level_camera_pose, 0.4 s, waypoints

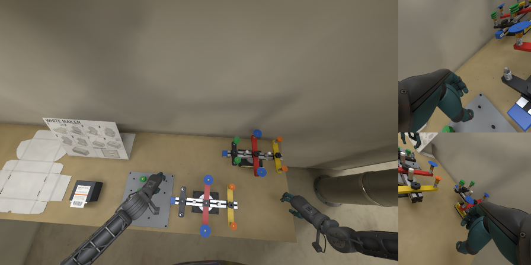R 427 783 -42, 0 100 1, -42 -1 91, 38, tips 15 20 124, 24 73 126, 6 74 125, -10 40 66. L -210 837 59, 0 100 0, -26 0 -97, 40, tips 15 -19 124, 24 -75 126, 6 -74 125, -10 -40 66. Base. Camera 1836, 0 92 40, 100 0 0
R607696240500600501458499591038t500500500i500500500m500500500r500500500 L447709265500600500474500403040t500500500i500500500m500500500r500500500 B500500500

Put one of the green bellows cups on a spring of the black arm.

Ri500501500 L412724258499600500492499400041m500499500
